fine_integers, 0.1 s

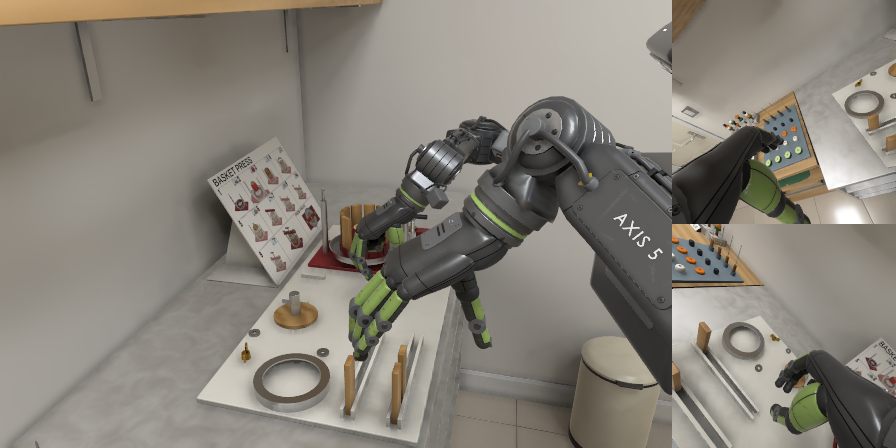R 458 -164 172, 0 0 -100, 100 9 0, 22, tips 15 28 125, 24 65 126, 7 66 125, -10 40 66, -21 39 59. L 405 247 317, 0 -1 -100, -100 -1 0, 96, tips 15 12 123, 21 -106 124, 4 -106 125, -13 -107 122, -28 -104 102. Base. Camera 436 693 626, 10 -92 -39, -99 -10 -4
45814,-16398,17194,21182,23197,20,2213,1476,2826,12460,2392,6525,12566,667,6554,12518,-980,4031,6612,-2142,3871,5930,40490,24747,31743,22255,-22056,28,9600,1505,1198,12309,2109,-10564,12424,401,-10618,12530,-1253,-10691,12154,-2814,-10437,10222,0,0,0

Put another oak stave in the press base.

44340,-10979,16490,22370,22059,3,2199,1489,2807,12463,2390,6531,12564,665,6502,12591,-982,4032,6629,-2061,3814,5845,40484,24769,31766,22253,-22061,33,9600,1505,1198,12309,2109,-10564,12424,401,-10618,12530,-1254,-10691,12154,-2814,-10436,10222,3,3,1
